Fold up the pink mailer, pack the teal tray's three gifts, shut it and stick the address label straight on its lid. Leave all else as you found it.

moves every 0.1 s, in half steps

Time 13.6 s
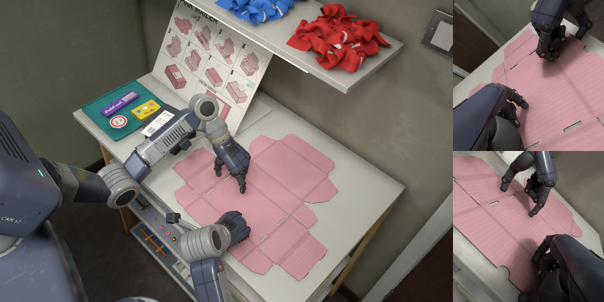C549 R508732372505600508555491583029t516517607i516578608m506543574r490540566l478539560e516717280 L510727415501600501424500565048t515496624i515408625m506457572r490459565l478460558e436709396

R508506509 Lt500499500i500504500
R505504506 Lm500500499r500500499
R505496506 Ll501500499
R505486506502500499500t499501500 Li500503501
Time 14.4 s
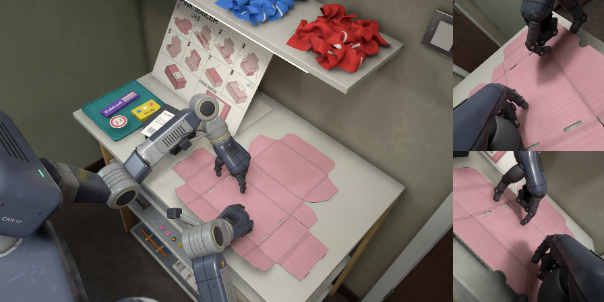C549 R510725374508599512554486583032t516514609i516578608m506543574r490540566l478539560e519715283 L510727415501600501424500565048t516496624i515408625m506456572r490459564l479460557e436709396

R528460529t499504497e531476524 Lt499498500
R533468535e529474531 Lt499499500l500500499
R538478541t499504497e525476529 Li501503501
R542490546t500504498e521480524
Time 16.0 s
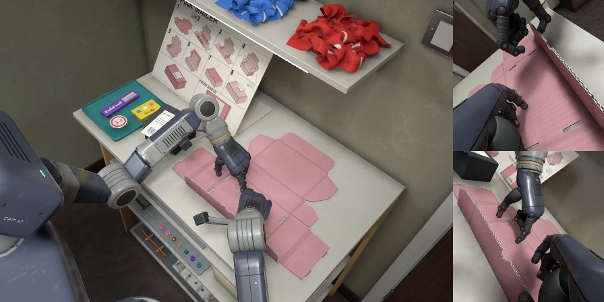C549 R519718378503598518518481597029t515516607i516578608m506543574r490540566l478539560e526708276 L510727415501600501424500565048t516496624i514408625m506457572r490460563l479460557e436709396

R504510465508466501500 Lm500500501
R509512464508466501500 Lt499500500
R509512464508466501500t501500500
R510512465510468499500
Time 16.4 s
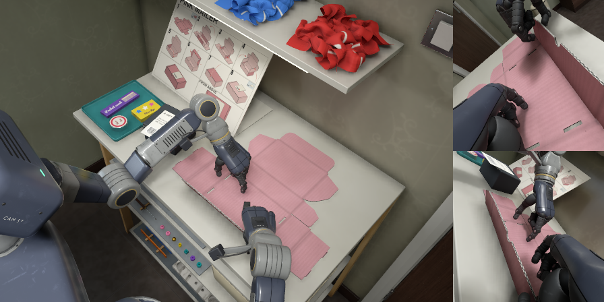C549 R520720370497597525492474596029t515516607i516578608m506543574r490540566l478539560e521709262 L510727415501600501424500565048t516496624i514408625m506457573r490460564l479460558e436709396

R512510468513470502500
R516506473517472504500 Lr500500501
R519502479524476506500
R518500482525482508500
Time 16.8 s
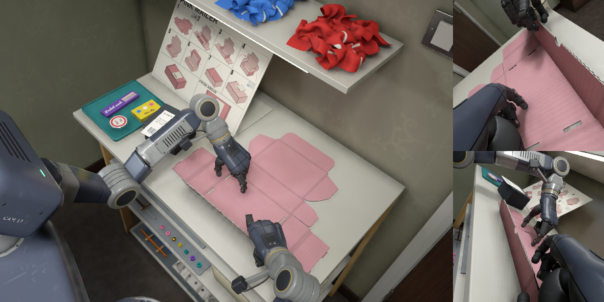C549 R523721364488592538474461588029t516516607i516578608m506543574r490540566l478539560e514712256 L510727415501600501424500565049t516497624i514408625m506457573r490460565l479460558e436709396

R515498487521486506500 Lm500500501
R510500494514490504500e489506496
R504500499
hold
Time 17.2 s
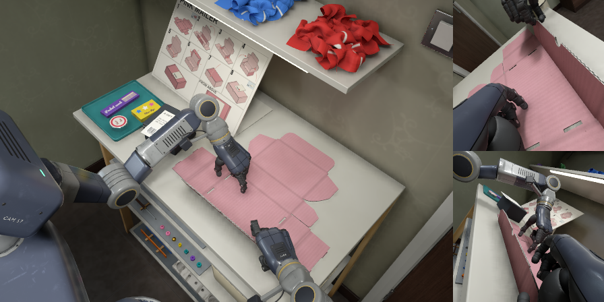C549 R526720362482587547470450581029t516516607i516578608m506543574r490540566l478539560e511714255 L510727415501600501424500565049t516497624i514408625m506457573r490460565l479460558e436709396

R500500503500500500500
hold
hold
R508502506499498498500
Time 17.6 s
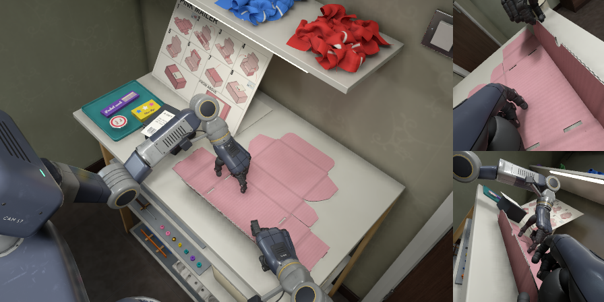C549 R526720362482586547470450581029t516516607i516578608m506543574r490540566l478539560e511714255 L510727415501600501424500565049t516497624i514408625m506457574r490460565l479460558e436709396

R518500508499494498500
R523496517500490500500
R524492525500486500500
R522492531500482500500
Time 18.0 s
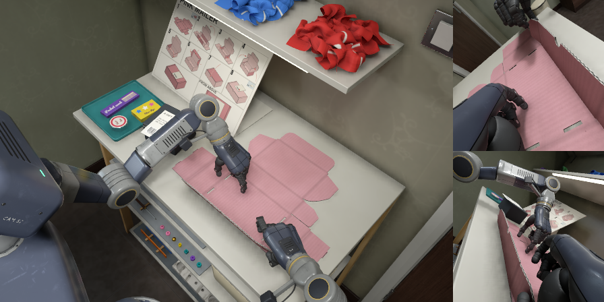C549 R530719364479587545463450578029t517516607i516578608m506543574r490540566l478539560e518710259 L510727415501600501424500565049t516497624i514408625m506457574r490460565l479460558e436709396

R518494537500480500500t499500500
R513494539500480500500
R504494539500480500500
R494496539500480500500t498500500
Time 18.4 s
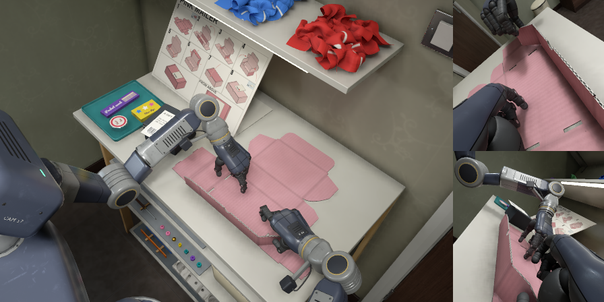C549 R533718371473586542453450573030t517516607i516578608m506543574r490540566l478539560e528705269 L510727415501600501424500565049t516497624i514408625m506457574r490460565l479460558e436709396

R487496537500480500500
R478496532499480498500e525476539
R471496528499480498500
R464498523497486497500
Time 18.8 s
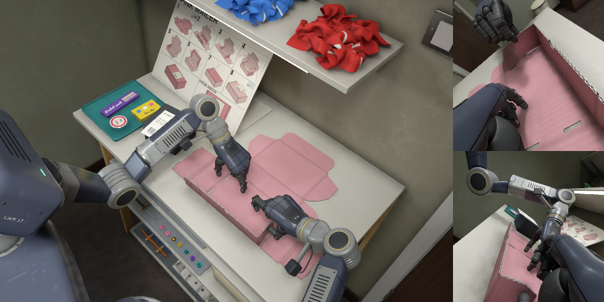C549 R528717379466587536441450563030t515516607i516578608m506543574r490540566l478539560e534700278 L510727415501600501424500565049t516497624i515409625m506457574r490460565l479460558e436709396

R459500517496492495500
R455502509492494494500
R456504504491496492500
R459506498492496491500t501501500
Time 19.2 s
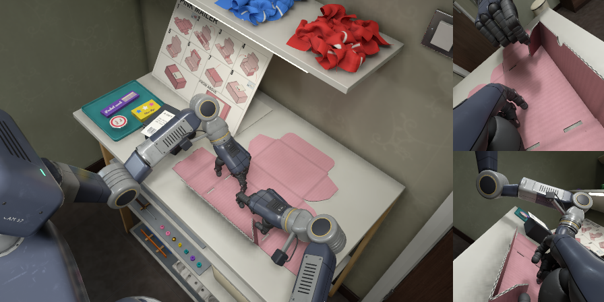C549 R519717380469590530435457562030t515516607i516578608m506543574r490540566l478539560e534699280 L510727415501600501424500565049t516497624i515408625m506457574r490460565l479460558e436709396

R461508494494496492500e503496495
R469510495496496495500e503496495
R480510496495498497500
R490508498
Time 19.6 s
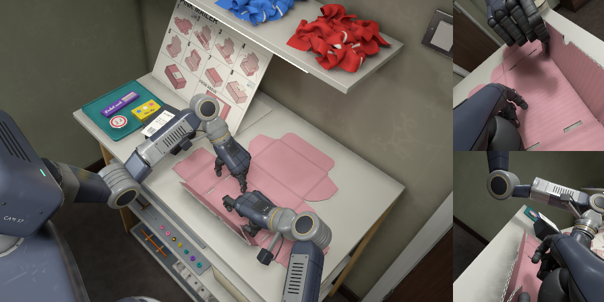C549 R513719379472593525432462562029t515517607i516578608m506543574r490540566l478539560e535699279 L510727415501600501424500565049t516497624i515408625m506457574r490460565l479460558e436709396

R494504500
hold
R501498502t501499500
R517486504504502505500
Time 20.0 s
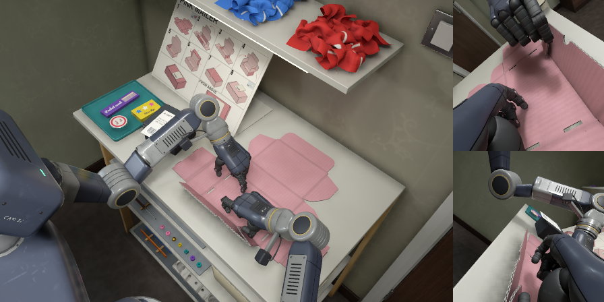C549 R513719378472593525432463563029t516517607i516578608m506543574r490540566l478539560e535699279 L510727415501600501424500565049t516497624i515408625m506457574r490460565l479460558e436709396

R534472503509504508500
R551458496511506509500
R565448489509508511500
R575462496501512504500
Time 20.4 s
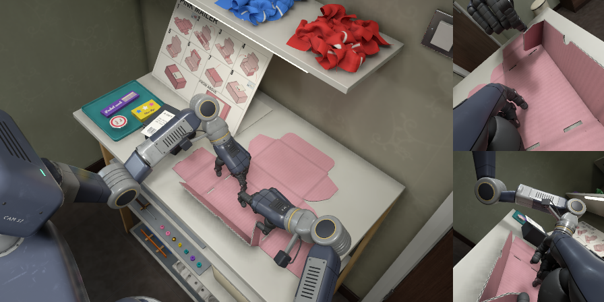C549 R523710377467588533437453562030t516516607i516578608m506543574r490540566l478539560e535698278 L510727415501600501424500565049t516496624i515408625m506457574r490460565l479460558e436709396

R580482511493514495500e525462510
R585500525487516490500e531450524
R588512535481516487500e530446538
R588514538481516484500e525448547
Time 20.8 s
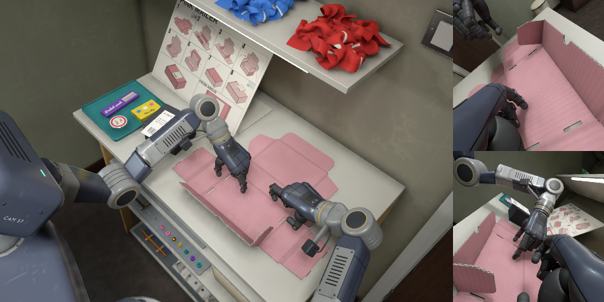C549 R543709381476593528443463573030t516516607i516578608m506543574r490540566l478539560e541688283 L510727415501600501424500565049t516497624i515408625m506457574r490460565l479460558e436709396

R588516538481518484500e519452553
R585518535481518484500e514454556
R577526532483514486500e507458557
R554550523485510489500
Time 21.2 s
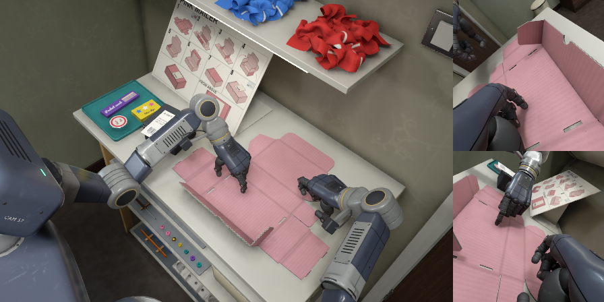C549 R562713388488598517449479584030t516516607i516578608m506543574r490540566l478539560e544677296 L510727415501600501424500565049t516497624i515408625m506457574r490460565l479460558e436709396

R524572513489506491500
R506570508492502494500
R501556504493500495500
R495546504493500495500
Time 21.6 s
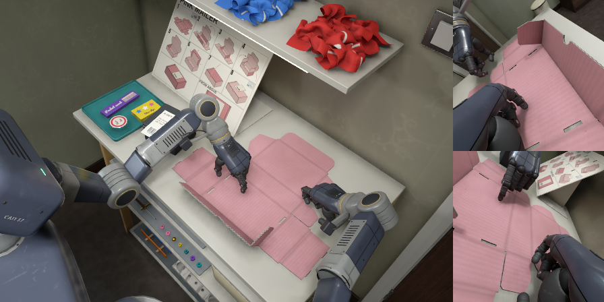C549 R566728390493599510451488586030t516516607i516578608m506543574r490540566l478539560e542680301 L510727415501600501424500565049t516497624i515408625m506457574r490460565l479460558e436709396

R492536506496500495500
R492520509497500497500
R491508511
R491508511
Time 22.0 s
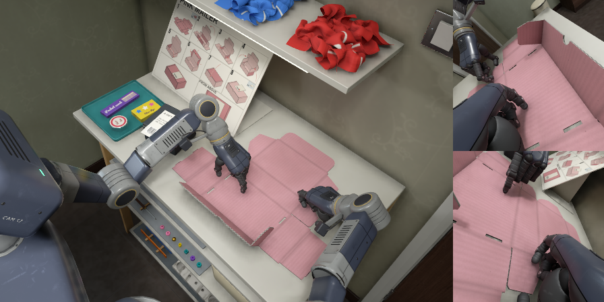C549 R565731391496600508451491586030t516516607i516578608m506543574r490540566l478539560e541681303 L510727415501600501424500565049t515497624i514408625m506457574r490460565l479460558e436709396

R491508508
hold
R494506505t500501500
R494500505
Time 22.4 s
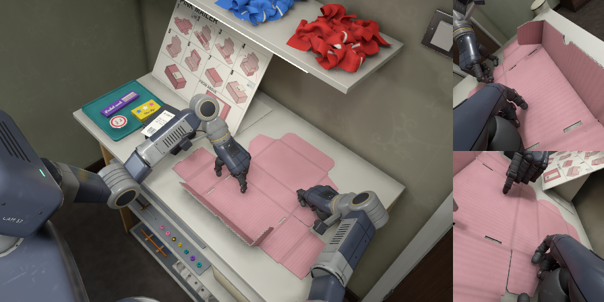C549 R564731391496600508451491586030t515515607i516578608m506543574r490540566l478539560e541681303 L510727415501600501424500565049t516497624i514409625m506457574r490460565l479460558e436709396

R494490505e506492498
R494476508503500503500
R491464511507500505500
R485458516511500507500
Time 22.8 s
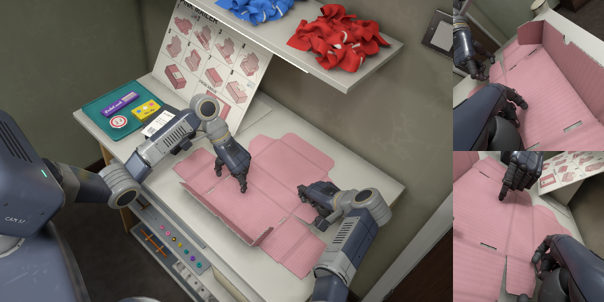C549 R563726392494599511451488586031t516514608i516578608m506543574r490540566l478539560e542680302 L510727415501600501424500565049t516497624i515409625m506457574r490460565l479460558e436709396

R479456521511500507500
R471462528507500505500t501503498
R463470534
R457482542t501503498
